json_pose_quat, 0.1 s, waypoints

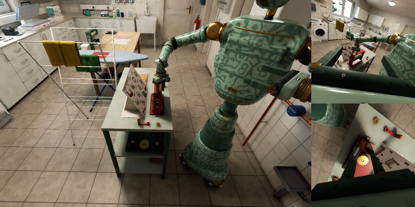R 350 -406 234, 0 0 -100, 100 -9 0, 40. L 438 103 593, -21 -98 -7, -97 20 9, 110. Base. Camera 1022 149 834, -58 -51 -64, -68 74 2
{"right": {"position": [0.350, -0.406, 0.234], "rotation": [0.001, 0.738, 0.675, 0.000], "gripper": 0.040}, "left": {"position": [0.438, 0.103, 0.593], "rotation": [0.549, 0.485, -0.548, 0.404], "gripper": 0.110}, "base": [0.000, 0.000, 0.000]}

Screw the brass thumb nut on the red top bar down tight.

{"right": {"position": [0.349, -0.407, 0.232], "rotation": [0.000, 0.735, 0.679, 0.000]}, "left": {"position": [0.439, 0.102, 0.592], "rotation": [0.550, 0.486, -0.547, 0.403]}}
